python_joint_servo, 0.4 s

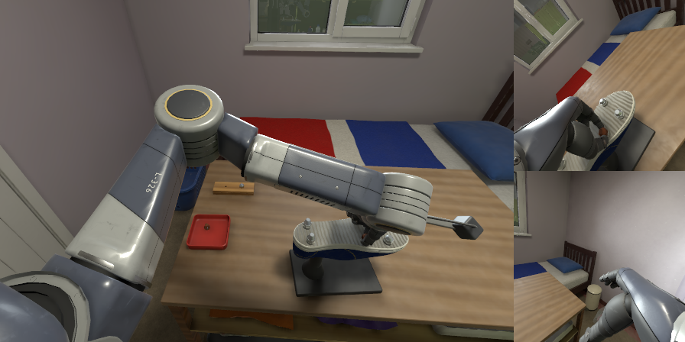R joints 96 53 -10 121 66 -103 29, 302 -502 373, 61 8 -79, 60 -70 39, 96, tips 15 -12 123, 21 106 124, 4 106 125, -13 107 122, -28 104 102. L joints 1 104 -101 88 67 -79 93, 496 -73 197, 0 0 -100, -100 -2 0, 4, tips 15 -33 124, 16 -59 125, 7 -45 63, -10 -42 56, -21 -41 51. Torso joints 544. Base. Head 22 39. Camera 113 30 636, 72 29 -63, 37 -93 0
right.servo_j([1.670, 0.928, -0.183, 2.116, 1.155, -1.797, 0.501])
right.gripper.move(0.096)
right.move_thumb(0.015, -0.012, 0.123)
right.move_index(0.021, 0.106, 0.124)
right.move_middle(0.004, 0.106, 0.125)
right.move_ring(-0.013, 0.107, 0.122)
right.move_little(-0.028, 0.104, 0.102)
left.servo_j([0.021, 1.823, -1.763, 1.538, 1.175, -1.380, 1.619])
left.gripper.move(0.004)
left.move_thumb(0.015, -0.033, 0.124)
left.move_index(0.016, -0.059, 0.125)
left.move_middle(0.007, -0.045, 0.063)
left.move_ring(-0.010, -0.042, 0.056)
left.move_little(-0.021, -0.041, 0.051)
torso.move(0.544)
base.move(0.000, 0.000, 0.000)
head.move(0.378, 0.683)

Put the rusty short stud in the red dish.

right.servo_j([1.669, 0.930, -0.182, 2.119, 1.156, -1.799, 0.505])
left.servo_j([-0.186, 1.805, -1.798, 1.301, 1.283, -1.711, 2.023])
left.gripper.move(0.000)
left.move_thumb(0.016, -0.044, 0.120)
left.move_index(0.018, -0.049, 0.121)
left.move_ring(-0.011, -0.043, 0.056)
left.move_little(-0.021, -0.042, 0.051)
